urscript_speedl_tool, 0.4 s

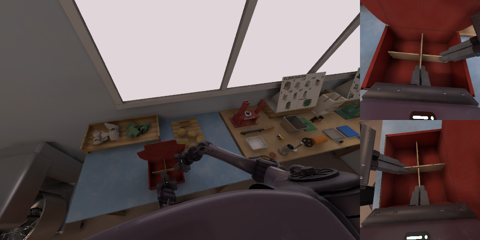R -30 819 266, -56 82 -11, -19 0 98, 2. L -86 822 210, -14 74 66, 98 0 20, 2. Base. Head -16 50. Camera 862, 0 77 64, 100 0 0

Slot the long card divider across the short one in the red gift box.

speedl(in_tool([0.000, 0.000, -0.001, 0.00, 0.00, 0.00]), a=5) # right
rq_move(216) # right
speedl(in_tool([-0.008, 0.001, 0.009, 0.00, 0.01, 0.00]), a=5) # left
rq_move(215) # left
set_base([0.000, 0.000, 0.000])
set_head([0.00, 0.00])
